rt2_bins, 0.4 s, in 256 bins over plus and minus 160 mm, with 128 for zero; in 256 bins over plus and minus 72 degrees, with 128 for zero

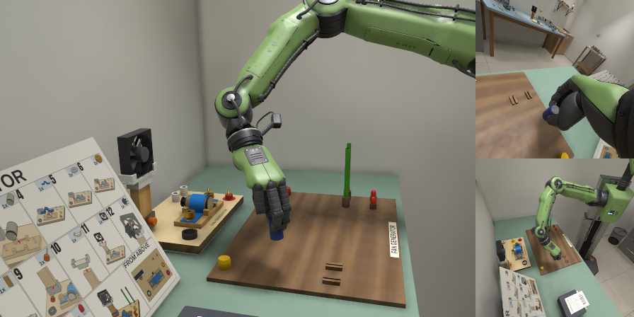R 450 -404 109, -6 10 -99, 47 88 6, 17, tips 15 31 124, 24 62 125, 7 62 125, -10 43 56. Base. Camera 1007 75 428, -67 -69 -27, -71 71 -3

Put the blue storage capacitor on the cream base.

0 135 88 122 129 130 99 251 128 128 128 128 128 128 128 128 128 128 128 128 128 128 128
